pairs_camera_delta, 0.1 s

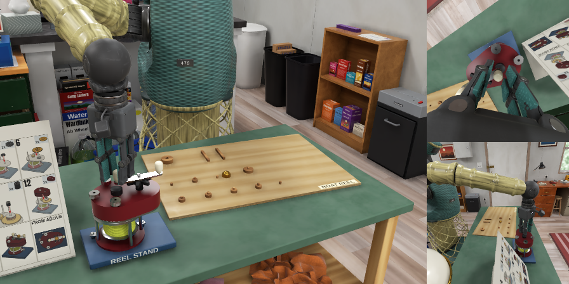R -200 59 912, -1 90 43, -95 -15 29, 29. Camera 631, 2 -91 -42

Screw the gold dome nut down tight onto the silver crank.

position x=+3 y=-29 z=-10 rotation rx=+0.1 ry=-4.1 rz=-1.9
